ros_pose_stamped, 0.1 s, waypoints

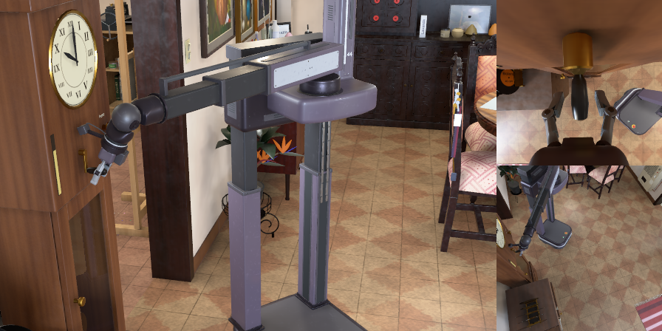R 231 -876 1264, -33 -34 -88, -71 71 -1, 46. Camera 1808 -1372 1935, -79 48 -37, 53 85 -1
pose: {position: {x: 0.2313, y: -0.8762, z: 1.2635}, orientation: {x: 0.372, y: -0.896, z: 0.097, w: 0.224}}
gripper: {position: 0.0460}

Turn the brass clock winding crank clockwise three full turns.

pose: {position: {x: 0.2467, y: -0.8596, z: 1.2639}, orientation: {x: 0.372, y: -0.894, z: 0.099, w: 0.230}}
gripper: {position: 0.0697}
